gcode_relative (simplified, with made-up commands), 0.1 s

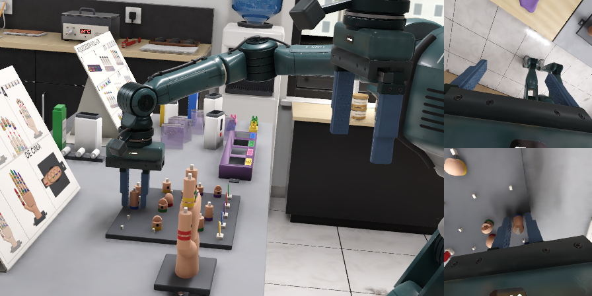R 572 -288 29, -1 0 -100, 97 -25 -1, 27. L 379 340 332, 0 0 -100, 0 -100 0, 110. Base. Camera 684 1033 512, -20 -94 -27, -98 19 7

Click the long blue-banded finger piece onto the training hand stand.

T1 G91 G1 X0.0 Y0.1 Z0.6 A0.0 B0.0 C0.0 S0.0
